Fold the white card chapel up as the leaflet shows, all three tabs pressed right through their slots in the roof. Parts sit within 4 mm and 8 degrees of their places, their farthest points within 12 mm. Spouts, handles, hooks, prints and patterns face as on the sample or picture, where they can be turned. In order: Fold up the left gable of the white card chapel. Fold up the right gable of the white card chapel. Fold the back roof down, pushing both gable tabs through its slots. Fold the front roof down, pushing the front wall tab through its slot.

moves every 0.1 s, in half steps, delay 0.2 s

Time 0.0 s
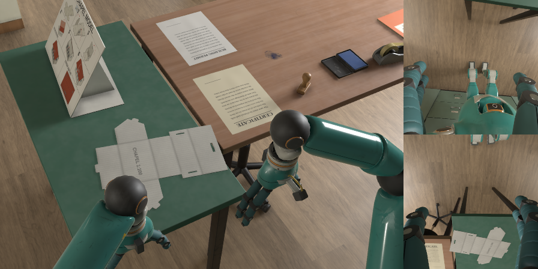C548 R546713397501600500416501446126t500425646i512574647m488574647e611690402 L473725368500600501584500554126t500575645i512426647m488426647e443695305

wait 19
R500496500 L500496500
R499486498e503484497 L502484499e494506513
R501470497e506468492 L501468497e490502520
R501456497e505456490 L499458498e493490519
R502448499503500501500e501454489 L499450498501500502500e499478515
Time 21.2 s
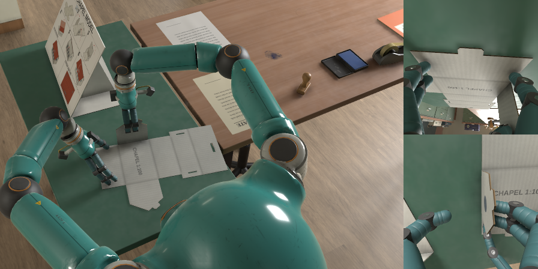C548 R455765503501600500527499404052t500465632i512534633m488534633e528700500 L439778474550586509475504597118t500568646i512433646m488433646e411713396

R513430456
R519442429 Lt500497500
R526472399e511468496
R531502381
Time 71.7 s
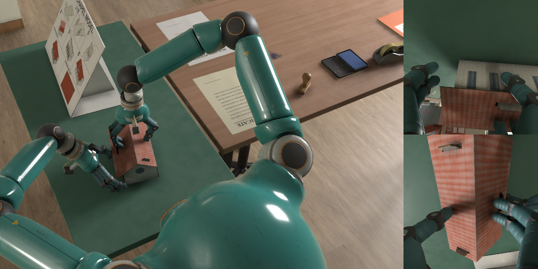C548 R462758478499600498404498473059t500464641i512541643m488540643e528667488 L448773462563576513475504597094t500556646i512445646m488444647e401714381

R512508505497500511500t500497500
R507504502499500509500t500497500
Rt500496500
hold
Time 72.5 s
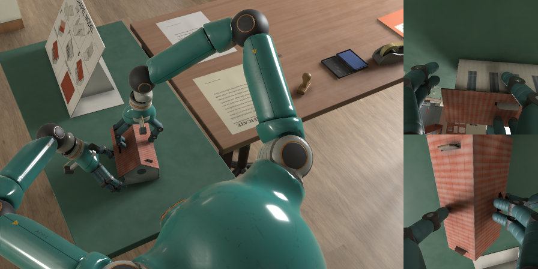C548 R464760479489599497404489474066t500458641i512541643m488541643e535666490 L448773462563576513476503597095t500556646i512444646m488444647e401714382

R504462501t500475501i500524501m500523501 L433450480496498527500i500487500e491432484
R520440498t500479501i500521500m500519501 L430434478493498536500
R539426496e559470494 L437434480492498540500
R556422497m500508500e571470492 L451446484494500533500
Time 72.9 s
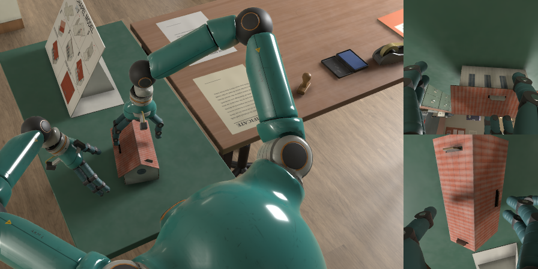C548 R465754479489599497404489474113t500434646i512566647m488563647e537665490 L435766458553584512474502597126t500575646i512427646m488426647e399706378

R561430495t500498499e580486500 L467464489497500522500
R551448496497500499500e565504506 L482484495
R535464499
R517482501t500499500
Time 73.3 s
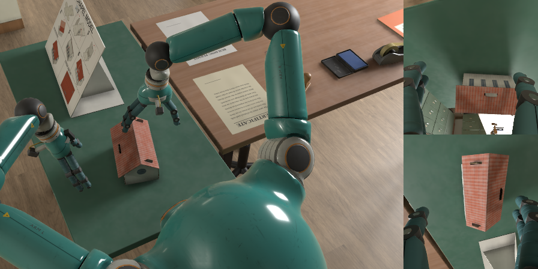C548 R476738478489599497404488473126t500426646i512574647m488574647e552660489 L425756455534594509474500596126t500575646i512426647m488426647e400693375

hold
hold
hold
hold
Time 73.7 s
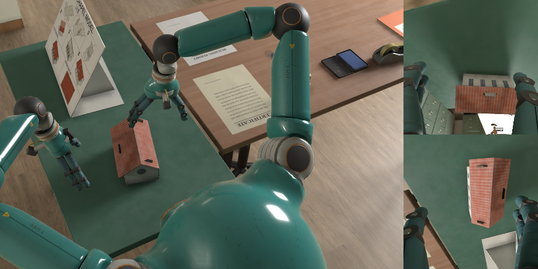C548 R480735478489599496404488473126t500424645i512574647m488574647e558660490 L425755455534594509474500596126t500575646i512426647m488426647e400692375

hold
hold
hold
hold
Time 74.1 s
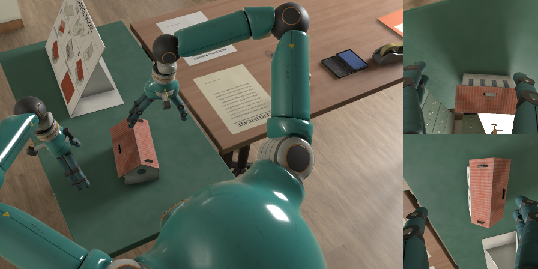C548 R479735478489599496404489473126t500424645i512574647m488574647e558660490 L425755455534594509474500596126t500575646i512426647m488426647e400692375

hold
hold
hold
hold
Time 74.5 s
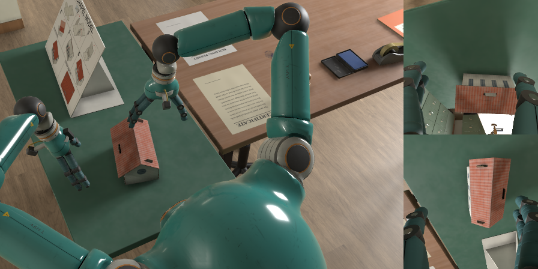C548 R479735478489599496404489473126t500424645i512574647m488574647e558660490 L425755455534594509474500596126t500575646i512426647m488426647e400692375

done
